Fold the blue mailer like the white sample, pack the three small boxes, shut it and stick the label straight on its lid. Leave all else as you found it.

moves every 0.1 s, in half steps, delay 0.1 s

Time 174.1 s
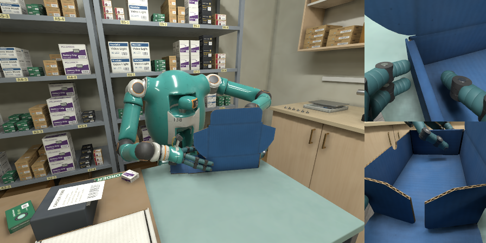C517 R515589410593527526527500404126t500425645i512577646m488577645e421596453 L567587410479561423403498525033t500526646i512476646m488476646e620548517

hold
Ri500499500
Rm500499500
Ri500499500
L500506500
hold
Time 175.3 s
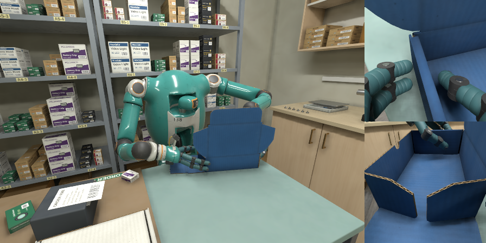C517 R512588410593527526527500404126t500421643i512578645m488578644e418596454 L568588411482565426402499522028t500523646i512478646m488478646e619547515

R440454509520512508500t500520504i500487503m500490504e454492508 L504502502514490495500t500496500i500504500m500505500
R457468523539524514500t500516503e455500523 Lt500495500i500504500
R467478529547532518500t500507501i500489501m500491502e457504529 Lt500495500i500504500m500505500
R465474527550532518500t500498500i500488500m500487501e459498525 L500502503t500496500i500504500m500505500
R465474527550532518500t500506500i500488500m500488500e461494521 L497500507500496500500t500495500i500504500
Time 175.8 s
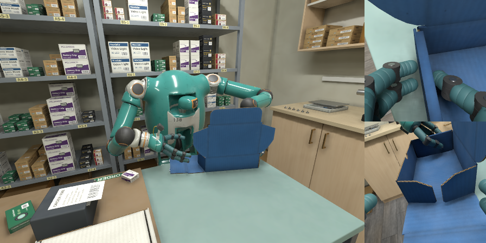C517 R496577413593531517510525404116t500435645i512567647m488570646e406595457 L569589412491574434401500513013t500515645i512484646m488485646e618546510

R464478526549530517500t500507500i500488500m500489500 L495502513500492500500t500495500i500505500m500505500
R460488516548520515500t500507500i500488500m500489500 L491502521501488502500t500501500i500499500m500505500
R455492505547510513500t500506500i500488500m500489500 L489502525500486500500t500499500i500502500m500501500
R453496499545504515500t500507500i500488500m500489500 L487502529500484500500t500493497i500506498m500504498
R451498501545504515500t500508500i500488500m500489500 L485502530500484500500t500485494i500511496m500508496
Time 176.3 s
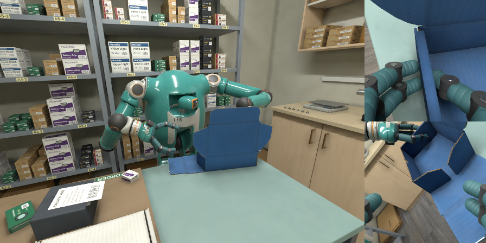C517 R485572418591540512482564425092t500441646i512549647m488552647e396591460 L567589416497574433400500505009t500514646i512485647m488490647e618547511

R451498501544504513500t500509500i500495500m500488500 L486502532500484500500t500482491i500513494m500512494
R451498501544504513500t500509500i500495500m500490500 L485500530500482500500t500484492
R451498501544504513500t500509500i500496500m500495500 L485500528502484499500i500513495m500512495
R450498499544504513500t500509500m500496500 L487502527502486499500
R450498499545504515500t500509500i500498500m500498500 L489500523500488500500
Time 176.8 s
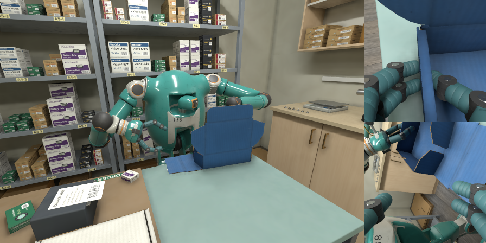C517 R471571418586543526470586458067t500454646i512538647m488538647e387584457 L563589424507574434401500489004t500510645i512487646m488490646e617551510

R456498500539502514500t500502500i500496500m500495500e481480494 L490500517500490500500t500489495i500509497m500509496
R473498500525502507500t500502500i500499500m500499500 L494500509t500496499i500503499m500503499
R490500500t500504499i500497499m500497499 Lt500501500i500499500m500499500
R498502501501500502500t500503500i500501500m500501500 Lt500502500i500498500m500498500
Rt500502500 Lt500503500i500497500m500497500
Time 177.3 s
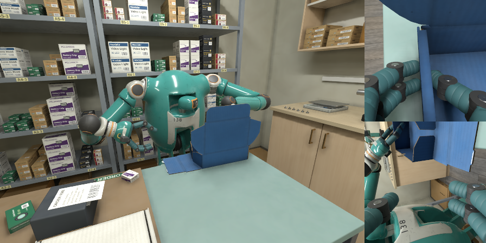C517 R462570418584542536461591484057t500461646i512534647m488535647e383580456 L561589428512574434402500482006t500511645i512487647m488489646e615553508

Lt500504500i500496500m500496500
Lt500511500i500491500m500490500
Li500494500
Lt500507500
hold
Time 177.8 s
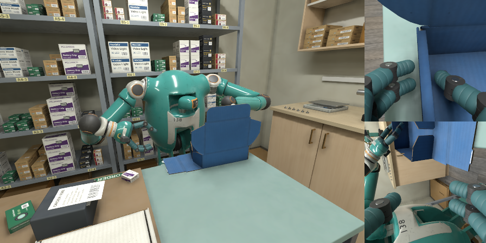C517 R462571419583542536461591484055t500463646i512535647m488535647e383580456 L561588428512575434402500482024t500521646i512479647m488480647e615553508

L500494503m500499500
L496458508
L491420511503500500500t500504500i500496500m500496500
L468414503513508501500t500512500i500488500m500488500
L443434489523516498500t500520500i500480500m500480500
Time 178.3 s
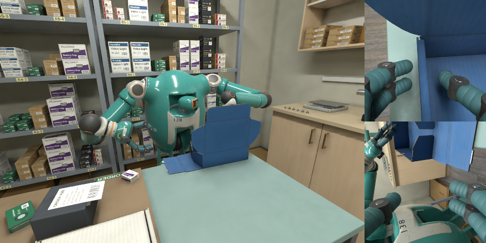C517 R462571419583542536461591484055t500463646i512535647m488535647e383580456 L560580429512575435402500482030t500524646i512477647m488477647e616548506

L423464474530518498500t500525500i500474500m500475500
L412492463530518498500t500522500i500478500m500478500
L405504457530518498500
L406504459530518498500i500493499
L406504459530518501500e417460422
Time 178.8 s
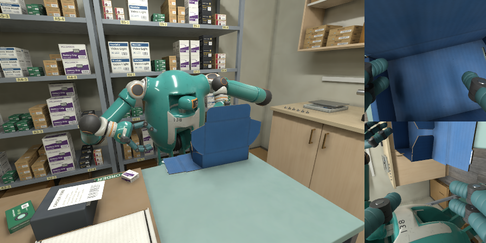C517 R462571419583542536461591484055t500463646i512535647m488535647e383580456 L539571422504589455400504498087t500553646i512449647m488448647e601540480

L413504461527516500500e420458437
L446502477516510498500
L483502493
hold
L503500500500500503500
